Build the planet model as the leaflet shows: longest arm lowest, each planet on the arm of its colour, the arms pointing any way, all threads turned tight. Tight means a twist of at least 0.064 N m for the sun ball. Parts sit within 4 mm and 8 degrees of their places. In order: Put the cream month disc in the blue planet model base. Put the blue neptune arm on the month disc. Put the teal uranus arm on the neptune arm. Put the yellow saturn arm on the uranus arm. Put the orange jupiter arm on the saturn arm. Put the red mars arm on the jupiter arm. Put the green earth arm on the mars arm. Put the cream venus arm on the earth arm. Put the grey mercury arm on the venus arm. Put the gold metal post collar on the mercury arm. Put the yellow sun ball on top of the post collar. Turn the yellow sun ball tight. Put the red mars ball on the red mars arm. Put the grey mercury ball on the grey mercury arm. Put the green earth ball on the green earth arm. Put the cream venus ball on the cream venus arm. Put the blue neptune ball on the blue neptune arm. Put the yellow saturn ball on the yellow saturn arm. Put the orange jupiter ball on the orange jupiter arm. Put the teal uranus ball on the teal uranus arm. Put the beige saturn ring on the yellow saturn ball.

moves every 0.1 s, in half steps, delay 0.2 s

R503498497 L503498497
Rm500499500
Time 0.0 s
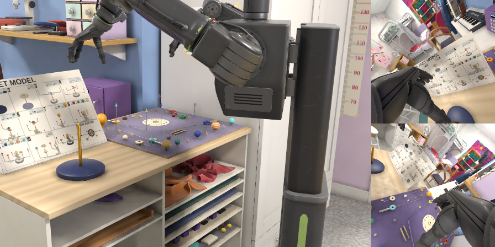C516 R498549659500600500403500525081t513490603i518589604m503590605r489590602l476588586e588538655 L423547591500600500597500475081t513510603i518411604m503410605r489410602l476412586e463493511

Ri498500500m500484499r500491501l500498501
Ri496500500m500463488r500464495l502480506
Ri496500500m501452468r502446473l505455497
Ri497500500m502464463r502456456l506448473
Rm502483472l504466460
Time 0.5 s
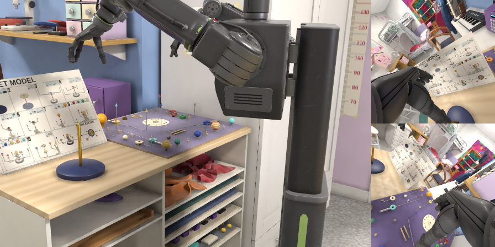C516 R498549659500600500403500525074t513490603i515589604m503563600r489567602l477576590e588538655 L423547591500600500597500475081t513510603i518411604m503410605r489410602l476412586e464493511

Rm501496488
Rm500499494l500500487
Rm500500496r500500498l501500498
R500492497r500500498l500500498 L501494496
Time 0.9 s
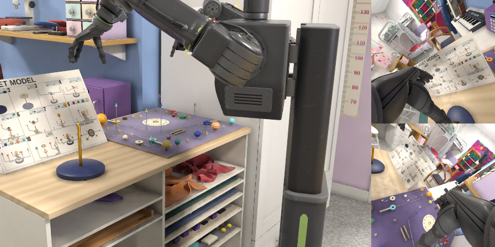C516 R498549659500600500403500525061t513489603i513589604m505537565r491533559l482532552e588538655 L423547591500600500597500475081t513510603i518411604m503410605r489410602l476412586e464493511

R500478497e499480501 L501480496e500484503
R500460497r500500498e499464501 L501460496e500466503
R503446497e500450500 L503446497e500452503
R503444497e500446500 L503444497e500448503
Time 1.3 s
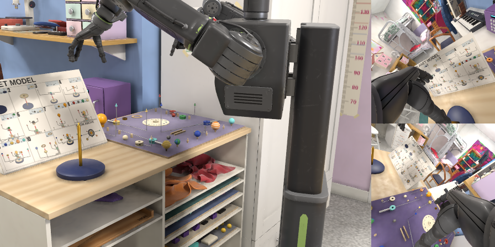C516 R498547659500600500403500525061t513489603i513589604m505537563r491533557l482532551e587536655 L423544591500600500597500475081t513510603i518411604m503410605r489410602l476412586e464491511

R503452497r500500499e501448499 L503452497e499452504
R503470497 Le499468504
L500486497
hold
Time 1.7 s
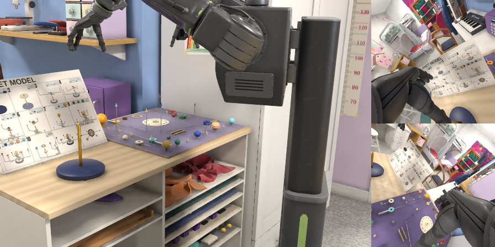C516 R498539659500600500403500525061t513489603i513589604m505537563r491533556l482532550e587530655 L423537591500600500597500475081t513510603i518411604m503410605r489410602l476412586e464484511

hold
L503496497
R501496496
hold
R500502500t500505501i500496501 L498498490
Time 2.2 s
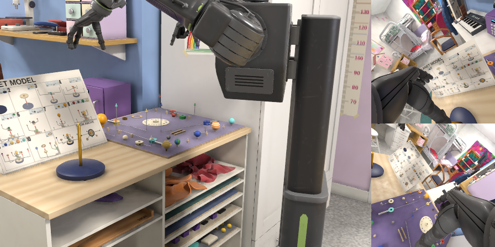C516 R498539659500600500403500525061t513489603i513589604m505537563r491533556l482532550e588527655 L423536591500600500597500475081t513510603i518411604m503410605r489410602l476412586e463482511

R500512508499500501500t500510501i500490501e501512499 L492498476
R499534521496504507500t500512501i500488501e505530491 L480498454
R498560534490508513500t500513500i500487500e518550481 L467498422500498500500
R497584547486516517500t500512500i500487500e522564474 L456498392
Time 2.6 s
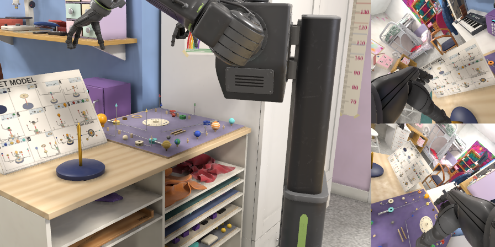C516 R498540660500600499403500525050t513496604i513581605m505537563r491533556l482532550e588528655 L422536589500600500597500475081t513510603i518411604m503410605r489410602l476412586e463482510

R497602552482524519500t500512500i500489500e522574468 L451500371500496500500
R497612558482530516500t500510500i500490500m500500499r500501499l501500499e515572470 L452504361500496500500
R499618562485534510500t500501500i500499500m499500500e509566473 L457506357500496500500
R499618565486536506500t500499500i500499500m499500500e498556479 L462510357500496500500
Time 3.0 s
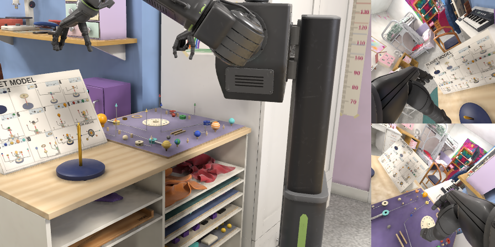C516 R497553668491599491406494534028t513511605i513567605m505537562r491533556l482532550e591537651 L415536573500600500597500477081t513510603i518411604m503410605r489410602l476412586e460480497

R499618568487538502500t501513498i501485497m500500499r500500499e490544488 L469510355500496500500
R495616569487536502500t500501500i500499500m501500500r500500501l500500501e487528496 L475512352499496499500
R489616570486536506500t499500500 L483514349499496499500
R479612571485534510500i499508501m500500501 L490516350499496499500e529520382
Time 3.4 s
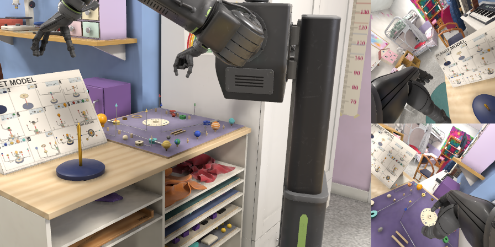C516 R496573679485598485415495552017t513518604i513558604m505537562r492534555l482532549e591546648 L409537550499600501598501479081t513510603i518411604m503410605r489410602l476412586e460481477

R468608572485534516500t500498500 L499518350499496499500e538524382
R457604572485532519500r500500499 L506522351499496499500
R447600571486534517500 L513524353499496499500e546552379
R440596570488534513500 L519526352500496500500e553564380
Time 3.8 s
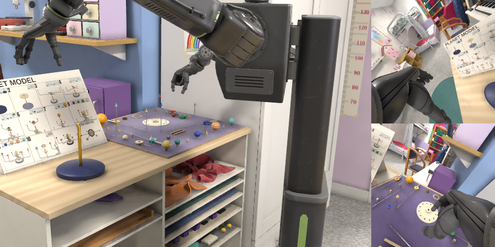C516 R491591690476595479426496567024t512514604i513564605m505537562r492534556l482532550e587550649 L407540526500600500598501481081t513510603i518411604m503410605r489410602l476412586e464484456

R437590570489534509500 L524530352500494500500
R441584565492530506500 L533532355e573580391
R446572557494526503500 L540534359499496499500e582584399
R456558544496520502500 L549536361499496499500
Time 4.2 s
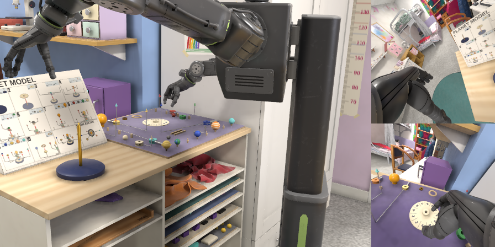C516 R481607701466591476439498580024t513514604i513564605m505537562r492534555l482532550e574553652 L409545502499600501599501483081t513510603i518411604m503410605r489410602l476412586e473493436

R468540531 L556538366499496499500
R479526519500508500500 L563542370499494499500
R490512510 L570546374
L576550379499496499500
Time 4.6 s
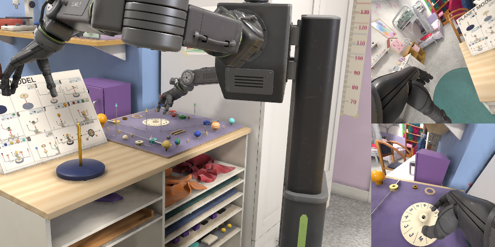C516 R474617708463590477447500585024t513514604i513564605m505537562r492534555l482532550e560560652 L417551480499600501599501485081t513510603i518411604m503410605r489410602l476412586e487508420

L580552383499496499500e629600468
L588556390499494499500e637584481
L592558394e641568493
L598560400499494499500e646562506
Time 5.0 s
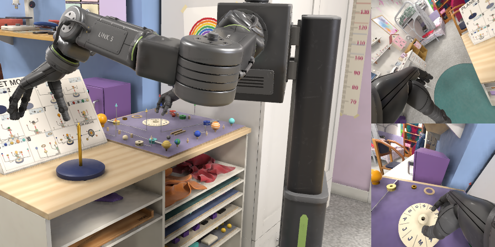C516 R473618709462590478449500586024t513514604i513564605m505537562r492534555l482532550e557562652 L428559461499600501599501487081t513510603i518411604m503410605r489410602l476412586e507525411

L601564408e648558519
L601564420499494499500e639552530
L593560434e623540536
L578550450e600526534
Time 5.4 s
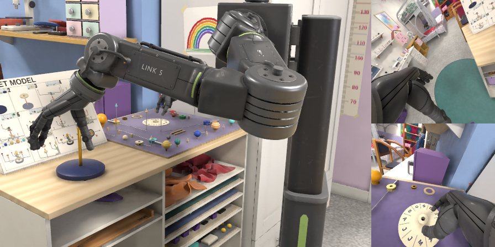C516 R473618709462590478449500586024t513514604i513564605m505537562r492534555l482532550e557562651 L444569445499600501600501490081t513510603i518411604m503410605r489410602l476412586e532537410

L556536465499498499500e571516526
L536522479
L519512488
hold
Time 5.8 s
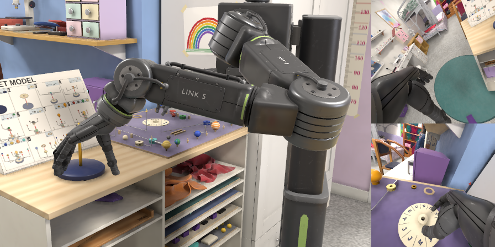C516 R473618709462590478449500586024t513514604i513564605m505537562r492534555l482532550e557562651 L455577437499600500600501492081t513510603i518411604m503410605r489410602l476412586e550542416

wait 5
R501498499
hold
L503498497
hold
hold
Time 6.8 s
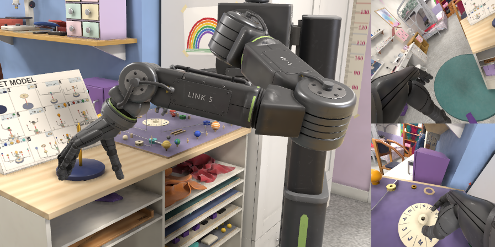C516 R473618709462590478449500586024t513514604i513564605m505537562r492534555l482532550e557562652 L457578436500600500600500492081t513510603i518411604m503410605r489410602l476412586e553543417

L501500499
R501498499
hold
R497502497500502500500
R493506499500504500500
R491508497
R491510497500504500500
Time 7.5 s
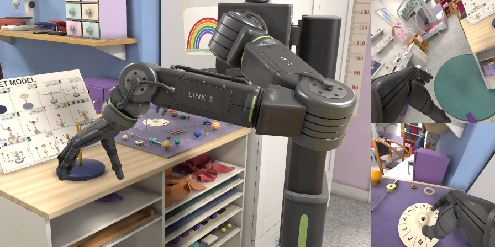C516 R473618709462590478449500586024t513514604i513564605m505537562r492534555l482532550e557562652 L457578436500600500600500492081t513510603i518411604m503410605r489410602l476412586e553543417

R491510497
R491510497500504500500
R491510497
R491510497500504500500
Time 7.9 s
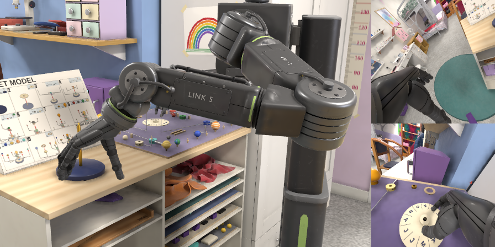C516 R471619709462590478451500587024t513514604i513564605m505537562r492534555l482532550e555563651 L457578436500600500600500492081t513510603i518411604m503410605r489410602l476412586e553543417

R491510497
R494512497
R496514499
R499512499
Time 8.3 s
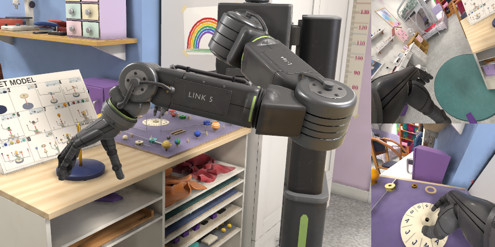C516 R470621709462590479452500588024t513514604i513564605m505537562r492534555l482532550e553564650 L457578436500600500600500492081t513510603i518411604m503410605r489410602l476412586e553543417

R499508499
R501506499
R501506499
R501506499
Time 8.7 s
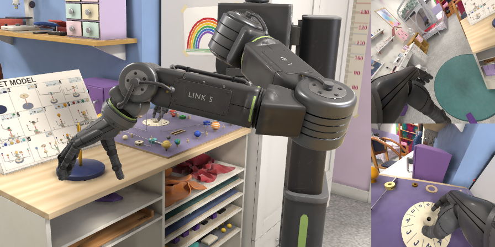C516 R469623709462590479453500588024t513514604i513564605m505537562r492534555l482532550e551565649 L457578436500600500600500492081t513510603i518411604m503410605r489410602l476412586e553543417

R501506499
R501504499
R501504499
R501504499
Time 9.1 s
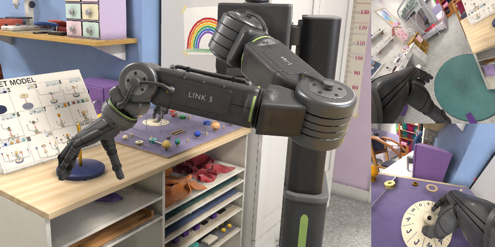C516 R469625709462590479453500588024t513514604i513564605m505537562r492534555l482532550e551565649 L457578436500600500600500492081t513510603i518411604m503410605r489410602l476412586e553543417

R501506501
hold
R501504501
R501504499
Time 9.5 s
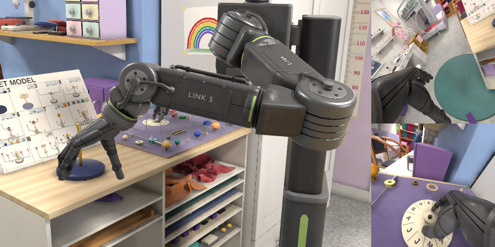C516 R469626708462590479453500588024t513514604i513564605m505537562r492534555l482532550e550566649 L457578436500600500600500492081t513510603i518411604m503410605r489410602l476412586e553543417

R501504499
R501504499
R501498499
hold
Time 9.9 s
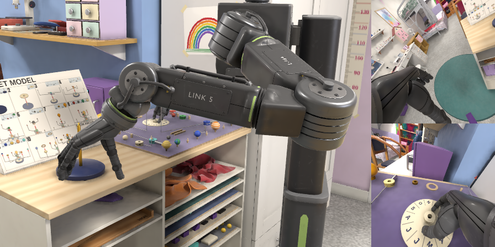C516 R469626709462590479453500588023t513515604i513564605m505537562r492534555l482532550e550566649 L457578436500600500600500492081t513510603i518411604m503410605r489410602l476412586e553543417

hold
Rt499499500
hold
hold
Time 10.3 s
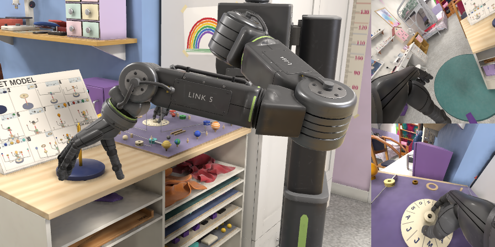C516 R469626709462590479453500588024t513514604i513564605m505537562r492534555l482532550e550566649 L457578436500600500600500492081t513510603i518411604m503410605r489410602l476412586e553543417

R499498501t500502500i500498500
R494498503t500505500i500496500
R494498503501500501500i500496500
Rt500504500i500496500
Rt500504500i500496500
Ri500496500
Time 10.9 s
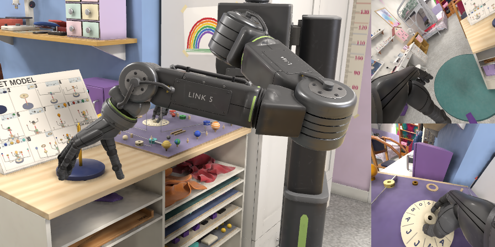C516 R468626709461590479453500588018t513518604i513561605m505536562r492534555l482532550e549566649 L457578436500600500600500492081t513510603i518411604m503410605r489410602l476412586e553543417

Rt500503500i500496500
Rt500504500i500496500
Rt500499500i500495500
Rt500503499i500496499l500500499
Rt500510497i501491497m500500498r500500498l500500498
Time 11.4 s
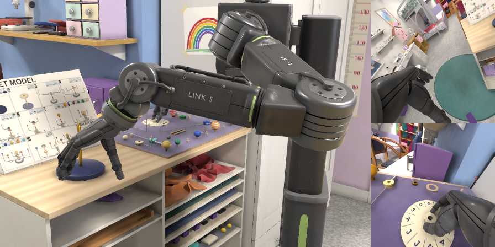C516 R468626709461590480453499588013t513521605i513557606m505536562r492534555l482532550e549566649 L457578436500600500600500492081t513510603i518411604m503410605r489410602l476412586e553543417

Rt501517495i502486495m500500497l501500498
Rt501517495r500500497l501500498
Rt502516496i502486496m500500497l501500498
Rm500500497r500500498
R501492499r500500498l500500498
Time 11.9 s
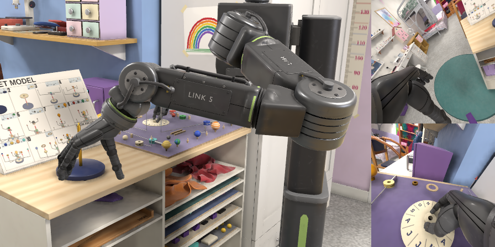C516 R468626709461590480453499588011t512522604i513555605m505537560r492534553l483533548e549566649 L457578436500600500600500492081t513510603i518411604m503410605r489410602l476412586e553543417

R501482499i502485495m500500497r500500498l500500498
R498460496
R491434486499496501500m500500498r500500498l500501498
R479412472499494501500m500500498r500500498
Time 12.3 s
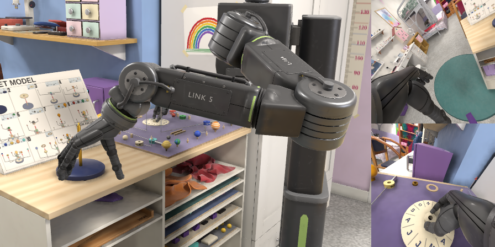C516 R468625709461590480453499588011t513523604i513556605m505537557r492534551l482533546e549566649 L457578436500600500600500492081t513510603i518411604m503410605r489410602l476412586e553543417

R466398451497490500500
R454392435499488499500
R445396418499488499500m500501499r500501499l500501499
R442406404500488500500
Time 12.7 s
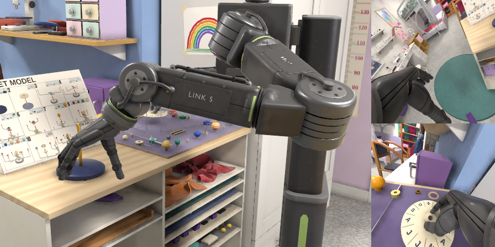C516 R465613706461590478451500587011t513523604i512555605m505537554r492533549l482534544e554562651 L457578436500600500600500492081t513510603i518411604m503410605r489410602l476412586e553543417

R443416394499488501500
R445426384499486501500
R449436377499486501500r500501499
R453446370500488500500
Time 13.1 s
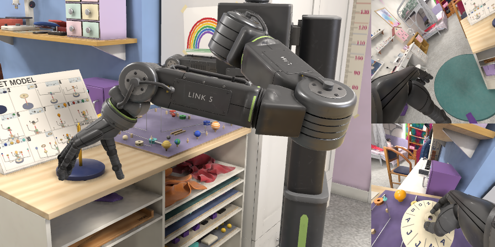C516 R456598691463590476445500584011t513523604i512555605m505538553r492534548l482534543e555559653 L457578436500600500600500492081t513510603i518411604m503410605r489410602l476412586e553543417

R457456365500488500500
R460464362500488500500
R462470360499488499500
R462474360499488499500
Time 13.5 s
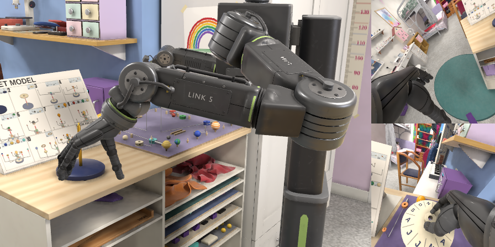C516 R448589671465590474440500580011t513523604i512555605m505538553r492535547l482535543e552561652 L457578436500600500600500492081t513510603i518411604m503410605r489410602l476412586e553543417

R462476360499488499500e444522477
R459476360500486500500e440506487
R458478361500486500500e436486497
R458482361499484499500e429474502
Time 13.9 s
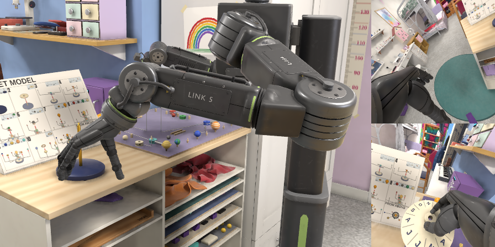C516 R441585648468590472435500576011t513523604i512555605m505538553r492535547l482535543e544566649 L457578436500600500600500492081t513510603i518411604m503410605r489410602l476412586e553543417

R457486363497484500500e424470499
R457490363497482500500e418468494
R455496364499482501500e415470485
R455502364499482501500e413476475
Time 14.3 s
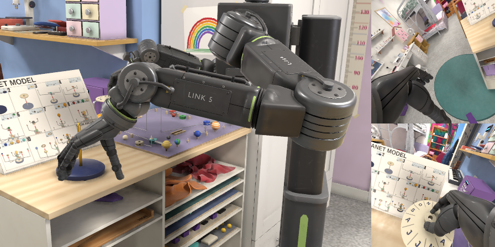C516 R434582626471591469429501571011t513523604i512555605m505538553r492535547l482535543e533563648 L457578436500600500600500492081t513510603i518411604m503410605r489410602l476412586e553543417

R457510365499482501500e414486463
R458516372499482501500e422500451
R463518388500484503500e435510447
R469518410500488503500
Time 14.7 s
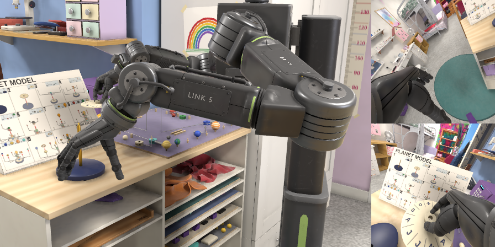C516 R426582603473590466423501563011t513523604i512555605m505538553r492535547l482535543e519559644 L457578436500600500600500492081t513510603i518411604m503410605r489410602l476412586e553543417

R478514435500492503500
R489510459
hold
R500502492
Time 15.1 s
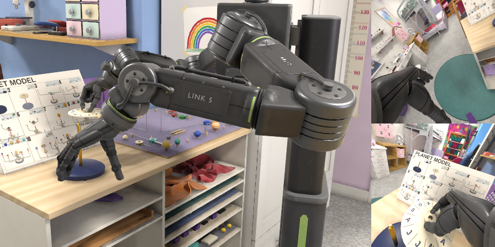C516 R420585587475590465418500557011t513523604i512555605m505538553r492535547l482535543e509561636 L457578435500600500600500492081t513510603i518411604m503410605r489410602l476412586e553543417

R501500499
hold
hold
hold
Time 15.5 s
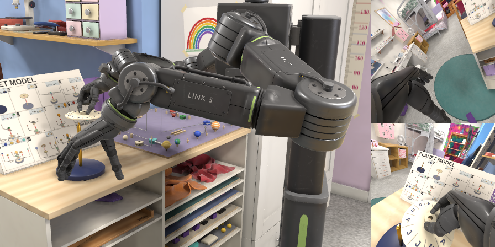C516 R419586584475590465418499557011t513523604i512555605m505538553r492535547l482535543e508562634 L457578436500600500600500492081t513510603i518411604m503410605r489410602l476412586e553543417

hold
R504498504
hold
hold
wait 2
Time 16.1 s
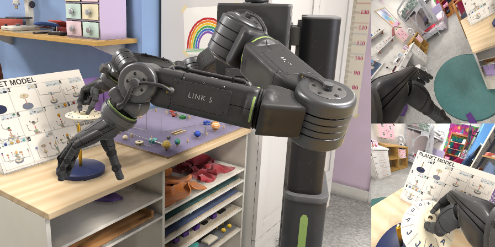C516 R419586585475590465418499557011t513523604i512555605m505538553r492535547l482535543e508562635 L457578436500600500600500492081t513510603i518411604m503410605r489410602l476412586e553543417

R503500491
R501500479
R500500459
R499500443
R500500434
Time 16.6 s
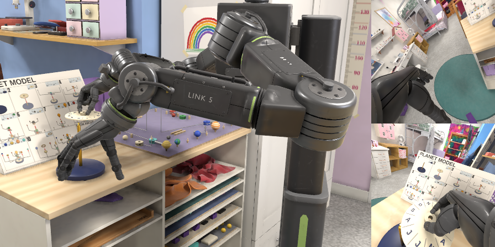C516 R419586583475590464418499557011t513523604i512555605m505538553r492535547l482535543e508562634 L457578436500600500600500492081t513510603i518411604m503410605r489410602l476412586e553543417

R498500435e469504460
R499500446e474498470
R500500462e478490482
R501500479e484488493
